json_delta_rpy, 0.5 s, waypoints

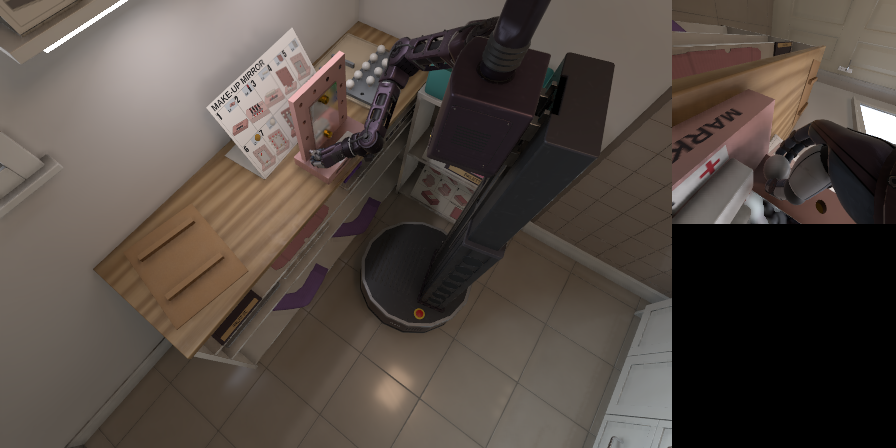R 462 -13 876, 83 -28 -48, 27 96 -10, 27, tips 13 19 105, 20 59 105, 6 58 105, -9 36 47, -18 35 43. Base. Camera 83 590 1817, 21 -38 -90, -91 -42 -4

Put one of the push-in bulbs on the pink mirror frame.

{"arm": {"position": {"x": 2.8, "y": 3.5, "z": -2.0}, "rotation": {"roll": 0.0, "pitch": -0.1, "yaw": -0.1}, "grip": 0.15, "thumb": {"thumb_x": 1.6, "thumb_y": 29.4, "thumb_z": -10.1}, "index": {"index_x": -1.5, "index_y": -15.4, "index_z": -4.2}, "middle": {"middle_x": -0.6, "middle_y": -14.0, "middle_z": -5.4}, "ring": {"ring_x": -0.2, "ring_y": 0.2, "ring_z": -0.1}, "little": {"little_x": 0.3, "little_y": 0.0, "little_z": 0.0}}, "base": {"forward": 0.1, "left": -0.1, "turn_left": 0.0}}
